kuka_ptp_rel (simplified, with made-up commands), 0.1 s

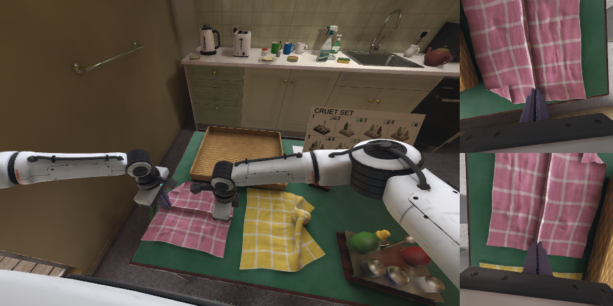R joints 80 -1 -111 85 81 -68 1, 376 66 17, 0 1 -100, 100 -2 0, 2. L joints 76 63 -107 111 72 -65 -38, 381 302 16, 0 0 -100, -100 2 0, 2. Torso joints 384. Base. Head 9 46. Camera 150 13 594, 69 11 -72, 16 -99 0

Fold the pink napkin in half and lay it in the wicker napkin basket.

R: PTP_REL {A1 0.25, A2 0.10, A3 0.19, A4 0.30, A5 0.14, A6 -0.21, A7 0.09}
R: GRIP(0.6)
L: PTP_REL {A1 0.24, A2 0.19, A3 0.14, A4 0.31, A5 0.16, A6 -0.31, A7 -0.01}
L: GRIP(4.3)
